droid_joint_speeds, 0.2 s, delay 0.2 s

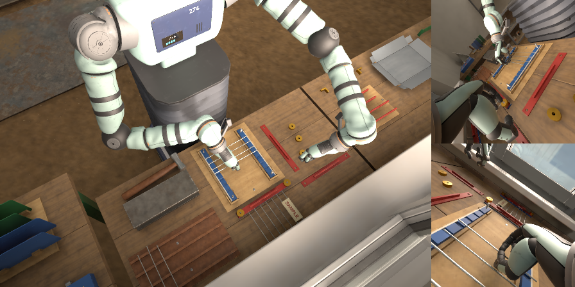R joints 29 22 -55 104 25 -85 98, 418 -10 22, 0 23 -97, 100 0 0, 0, tips 15 33 90, 16 43 92, 5 38 52. L joints 63 40 -53 50 135 -93 -63, 558 205 97, 0 0 -100, 21 98 0, 19, tips 14 -17 91, 14 -61 92, 5 -36 62. Torso joints 251. Base. Camera 709 -263 1001, -37 22 -90, 52 85 0

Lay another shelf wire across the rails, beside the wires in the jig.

[0.01, -0.01, -0.06, -0.09, -0.10, 0.16, -0.03, 1.00, 0.000, 0.000, 0.000, 0.000, 0.000, 0.000, 0.000, 0.000, 0.000, 0.00, 0.00, 0.00, 0.00, 0.00, 0.00, 0.00, 0.77, 0.000, 0.000, 0.000, 0.000, 0.000, 0.000, 0.000, 0.000, 0.000, 0.000, 0.000, 0.000, 0.00]
